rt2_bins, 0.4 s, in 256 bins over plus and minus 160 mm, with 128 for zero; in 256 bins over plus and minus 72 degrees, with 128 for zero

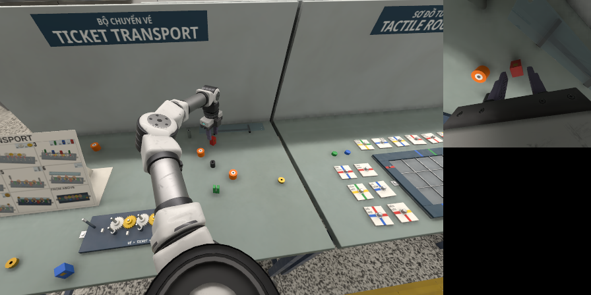R 904 -46 884, 0 -1 -100, 73 -68 1, 42. Base. Camera 250 -10 1471, 69 -9 -72, -12 -99 0

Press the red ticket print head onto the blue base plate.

0 128 128 110 128 128 128 158 128 128 128
